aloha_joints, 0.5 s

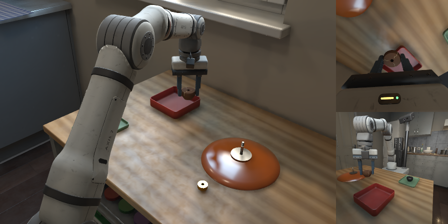R joints -19 38 70 0 72 -27, 666 207 869, 1 0 -100, -72 69 -1, 48. Torso joints 305. Base. Camera -74 -399 1404, 61 58 -54, 69 -73 0
[-0.330, 0.659, 1.220, -0.003, 1.255, -0.479, 0.43, 0.305, 0.000, 0.000, 0.000]

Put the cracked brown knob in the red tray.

[-0.445, 0.849, 0.956, 0.000, 1.326, -0.364, 0.32, 0.305, 0.000, 0.000, 0.000]
